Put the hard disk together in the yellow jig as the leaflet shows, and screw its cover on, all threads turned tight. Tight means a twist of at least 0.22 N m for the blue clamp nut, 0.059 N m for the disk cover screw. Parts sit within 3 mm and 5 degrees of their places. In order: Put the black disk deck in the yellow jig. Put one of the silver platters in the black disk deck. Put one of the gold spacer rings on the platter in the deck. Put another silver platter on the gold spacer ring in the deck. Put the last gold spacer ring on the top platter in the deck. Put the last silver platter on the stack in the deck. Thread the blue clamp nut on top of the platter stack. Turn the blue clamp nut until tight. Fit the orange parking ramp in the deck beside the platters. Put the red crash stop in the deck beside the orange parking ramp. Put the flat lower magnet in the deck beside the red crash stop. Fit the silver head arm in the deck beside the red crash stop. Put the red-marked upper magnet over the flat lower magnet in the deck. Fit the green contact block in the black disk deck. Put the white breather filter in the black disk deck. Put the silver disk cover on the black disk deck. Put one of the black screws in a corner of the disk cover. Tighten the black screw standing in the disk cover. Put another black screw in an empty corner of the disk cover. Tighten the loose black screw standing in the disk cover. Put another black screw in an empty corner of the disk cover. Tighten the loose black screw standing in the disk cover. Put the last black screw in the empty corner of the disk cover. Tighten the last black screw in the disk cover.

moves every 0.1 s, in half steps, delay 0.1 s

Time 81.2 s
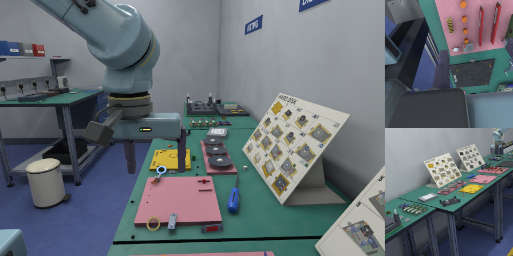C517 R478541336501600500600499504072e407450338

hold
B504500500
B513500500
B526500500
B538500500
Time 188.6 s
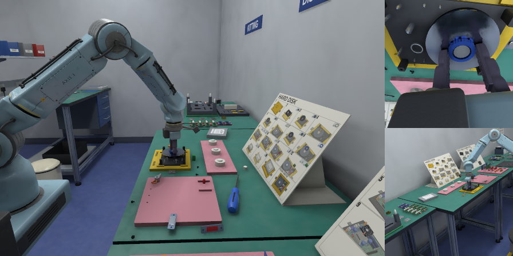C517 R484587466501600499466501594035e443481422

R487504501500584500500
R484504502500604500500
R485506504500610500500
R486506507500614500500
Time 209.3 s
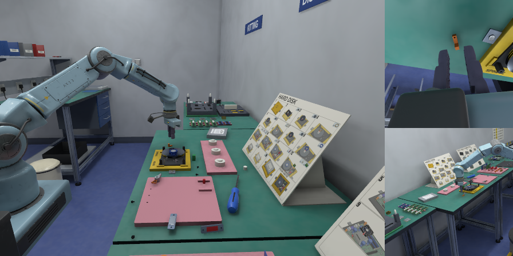C517 R476585509502600499553498415020e416498466

hold
R500500500500500500500
hold
R500502500500500500493
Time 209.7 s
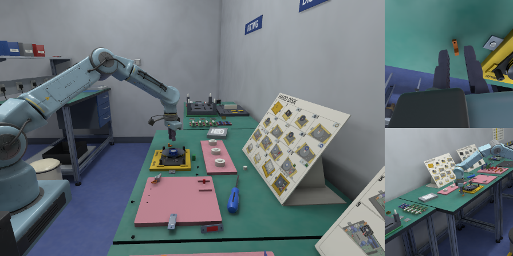C517 R477587509501600500555499416020e417499465

R501510498500498500500
R503522497500496500500
R504528495500496500500
R502528496500496500500
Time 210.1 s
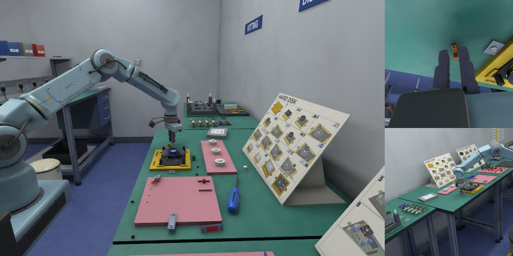C517 R477590509501600500557499418013e418500466

R501524498
R500518500500500500497
R501508498
R502502496
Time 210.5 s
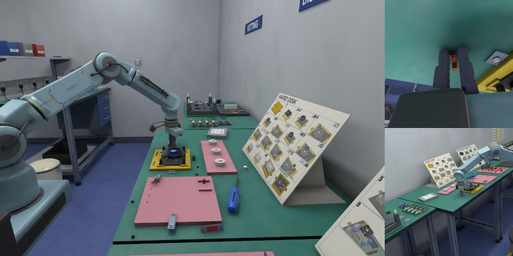C517 R477595508501600500558499418010e419503466

hold
hold
R500500500500500500490
hold
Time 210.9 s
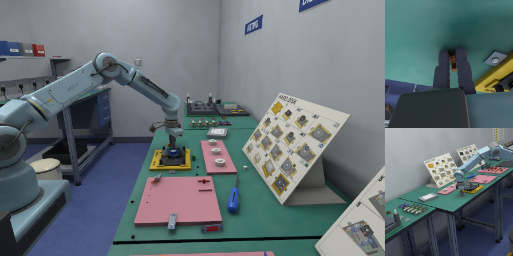C517 R478595508501600500558499418008e420503466

hold
hold
hold
hold
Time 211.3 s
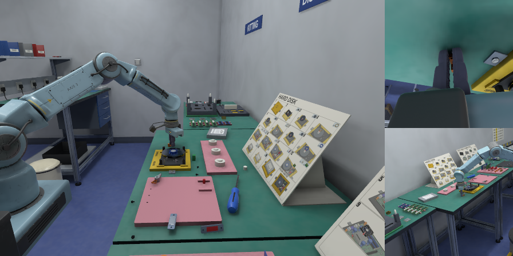C517 R478595508501600500558499418005e420503466

R500484500
R500468500
R500456491500502500500
R497454481500508500500
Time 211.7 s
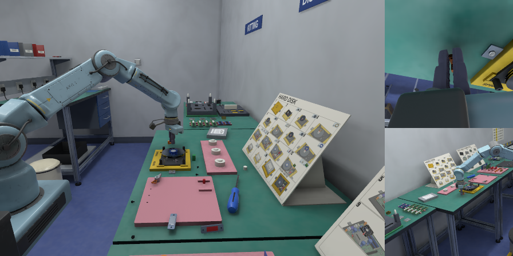C517 R478590508501600500557499418005e419501466

R496454470500524500500
R496460461499540502500
R494472454499554502500
R494482449500564500500
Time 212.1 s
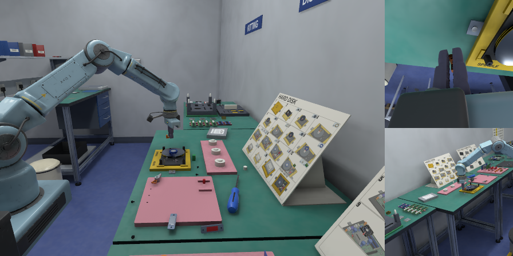C517 R477581500501600500538500407005e416493462

R494488449500568500500
R494488449500570500500
R494488449500570500500e472486503
R495488447499570502500
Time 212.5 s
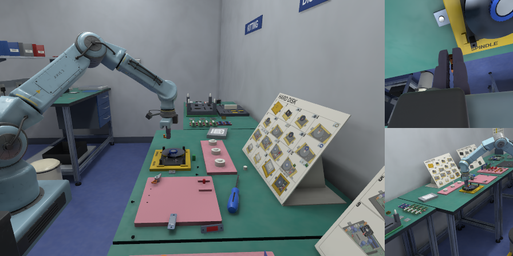C517 R476578489501600501486501401005e411487460

R494496449499568502500
R494502449498570499500
R494508449498570499500
R494514449500568500500
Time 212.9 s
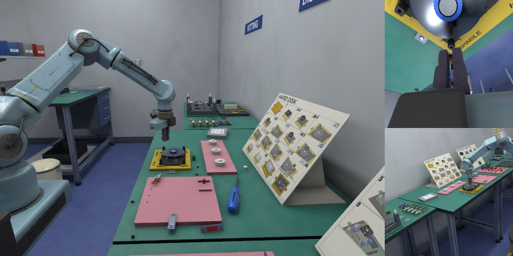C517 R475577479502600500443501418005e405485461

R494516449500568500500
R494514449499570502500
R494514449499566502500
R495516452500562500500
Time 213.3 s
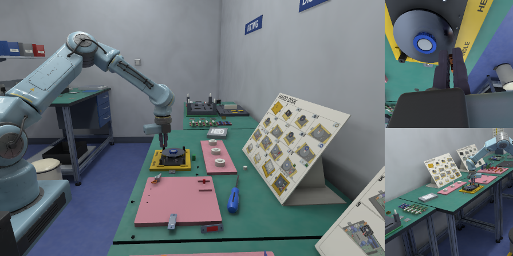C517 R474580467501600500407501463005e403486463

R494518460500550500500
R497520468500534500500
R499512482500516500500
hold
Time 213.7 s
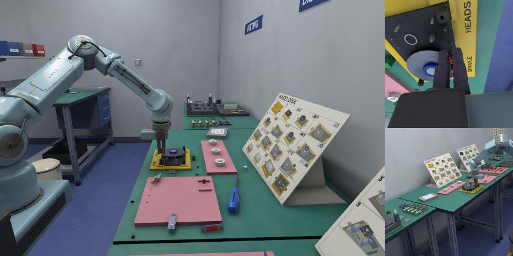C517 R473584459502600500400502495005e403489466

hold
R500508500500502500500
R498516499
R498520499
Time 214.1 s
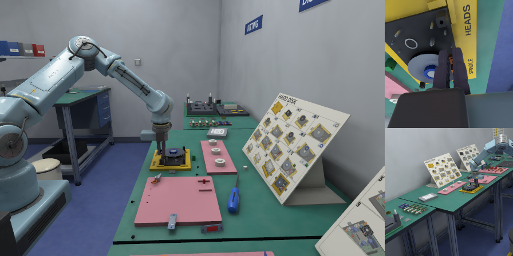C517 R473585458501600500400501497005e403490466

R500518500
R500510500
hold
hold
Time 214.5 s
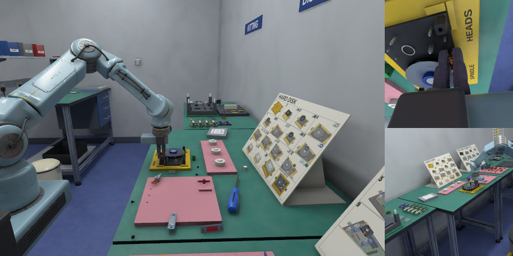C517 R472588458502600500400502497005e405492467

R500502500
R500506500
R498508499
R498510499
R500508500
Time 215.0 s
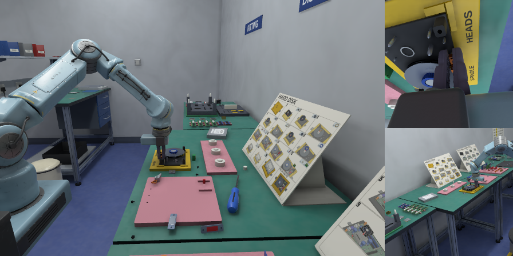C517 R472589458502600500400502497005e405492467

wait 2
R500506500
R500508500
R500512500
R500514500
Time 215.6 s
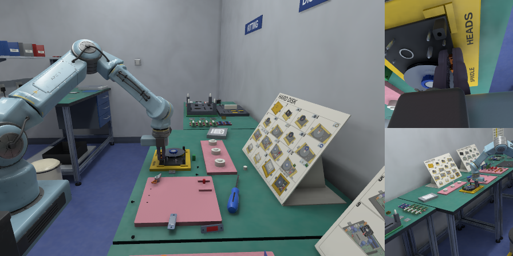C517 R472590458502600501400502497005e405492467

R500516500
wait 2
R500518500498500499500
R500520500
hold
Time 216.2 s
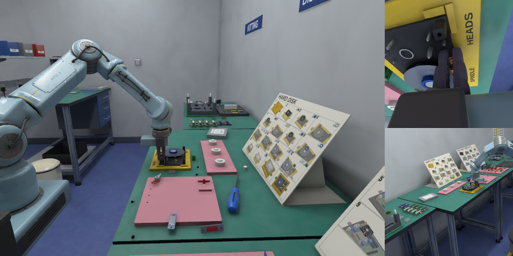C517 R472590458502600501400502497005e405492467

hold
R500510500
R500502500498500499510e495506506
R500500500498500499507e495506506
hold
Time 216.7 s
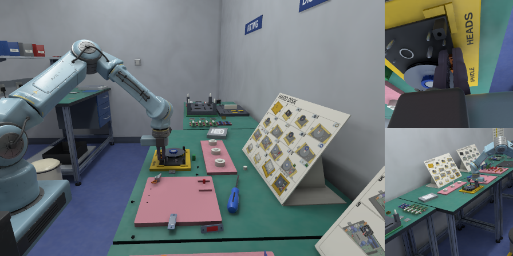C517 R472590458502600500400502497008e405493467

R500498500
R500496500500500500497
hold
hold
